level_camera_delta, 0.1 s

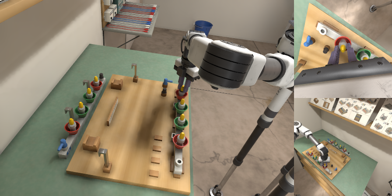R 205 543 736, 0 100 0, 59 0 -80, 23. Base. Camera 652, 6 64 77, 100 -9 0

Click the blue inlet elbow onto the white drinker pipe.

R500486502500497500510
